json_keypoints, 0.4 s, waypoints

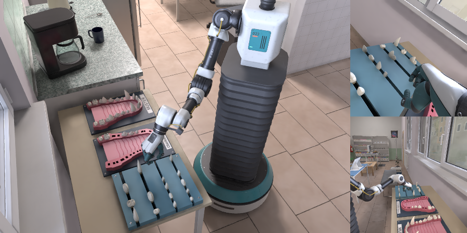R 607 -324 45, 12 10 -99, 88 -47 5, 13, tips 18 27 106, 17 67 108, 7 44 74, -10 40 66, -21 40 59. Base. Camera 1384 38 1145, -68 -23 -69, -32 95 0
{"arm": {"points": [593.4, -336.8, 163.2, 592.7, -316.5, 43.8, 621.7, -332.1, 45.6], "thumb": [17.9, 27.2, 105.8], "index": [17.5, 66.6, 107.6], "middle": [6.6, 43.7, 74.0], "ring": [-10.1, 40.2, 65.8], "little": [-21.3, 39.5, 59.2]}, "base": [0.0, 0.0, 0.000]}

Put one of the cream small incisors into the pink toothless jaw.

{"arm": {"points": [641.3, -277.5, 147.6, 650.3, -255.6, 28.8, 672.1, -280.6, 30.4], "index": [17.4, 66.6, 107.6], "middle": [6.6, 43.8, 73.6], "ring": [-10.1, 39.9, 65.8], "little": [-21.9, 39.6, 58.7]}, "base": [0.3, -0.3, 0.000]}
